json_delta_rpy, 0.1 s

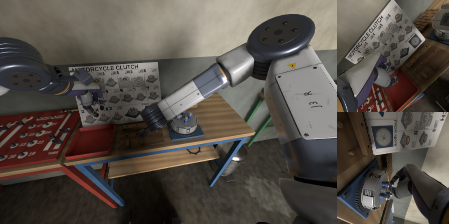R 535 -136 933, 19 -74 -64, 98 19 8, 0, tips 13 36 124, 17 56 124, 7 44 68, -10 40 60, -21 40 54. L 497 177 1033, 0 0 -100, -97 26 0, 11, tips 15 -28 124, 15 -66 126, 7 -43 74, -10 -40 66, -22 -39 59. Base. Camera 133 -15 1305, 75 -13 -65, -18 -98 0

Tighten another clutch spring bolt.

{"right": {"ring": {"ring_x": 0.1, "ring_y": 0.9, "ring_z": -1.3}}}
